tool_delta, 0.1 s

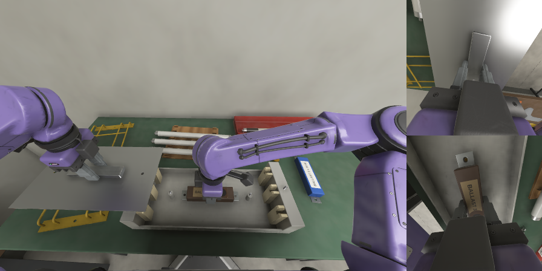R 23 447 177, 0 100 0, 2 0 100, 40. L -307 352 204, 0 100 0, -2 0 -100, 31. Base. Head 0 46. Camera 490, 0 72 70, 100 0 0

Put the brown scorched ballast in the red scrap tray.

R500493499500500500490 L500507499500500500469 B504500503 E500500
